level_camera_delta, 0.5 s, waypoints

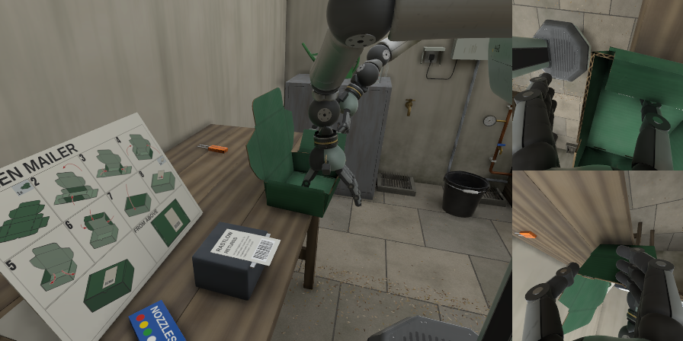R 231 340 1036, -61 73 -30, 70 33 -63, 56, tips 0 -37 145, 23 36 147, 0 36 146, -23 36 147. L 193 432 745, 13 99 -6, -95 14 28, 126, tips 0 76 145, 23 -74 147, 0 -74 147, -23 -74 147. Base. Camera 460, -1 43 90, 100 1 0

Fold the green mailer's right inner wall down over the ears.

R471476434532514477501t500500500i500500500m500500500r500500500 L498508496498499495500t500499501i500500499m500500500r500500500 B500500500
